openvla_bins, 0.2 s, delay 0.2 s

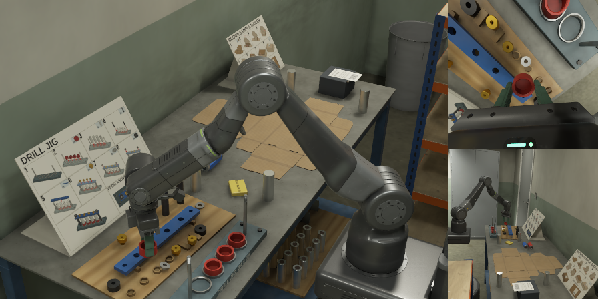R -196 244 1620, 0 85 53, 31 50 -81, 45. Base. Camera 1147, 0 -85 -53

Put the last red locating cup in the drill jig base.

164 141 107 128 125 128 74 128 128 128
